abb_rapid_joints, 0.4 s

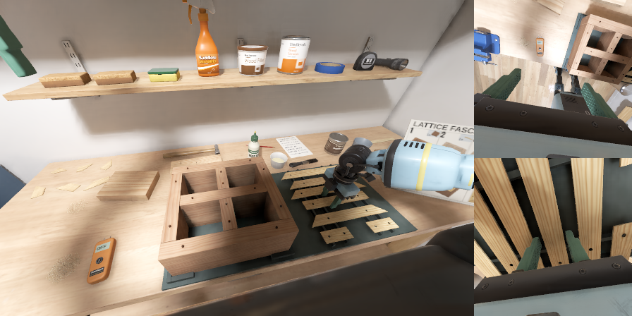R joints 108 72 -121 103 -93 66 -59, 398 -443 43, 0 1 -100, -100 1 0, 46. L joints -12 147 48 82 141 -104 34, 391 269 524, 0 0 -100, 0 -100 0, 110. Torso joints 508. Base. Head -12 40. Camera 109 -17 563, 75 -15 -64, -20 -98 0
T_ROB_R: MoveAbsJ [108.1,72.4,-121.0,103.0,-92.5,66.5,-58.9], vmax, fine, tool0;
T_ROB_R: g_MoveTo 45.8;
T_ROB_L: MoveAbsJ [-11.8,146.7,48.5,81.9,140.6,-104.3,34.0], vmax, fine, tool0;
T_ROB_L: g_MoveTo 110.0;
Set_torso [508.3];
Set_base [0.0,0.0,0.0];
Set_head [-11.6,40.1];

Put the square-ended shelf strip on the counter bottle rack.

T_ROB_R: MoveAbsJ [107.2,72.0,-121.2,102.6,-92.9,65.5,-58.8], vmax, fine, tool0;
Set_base [-0.1,-0.2,0.0];
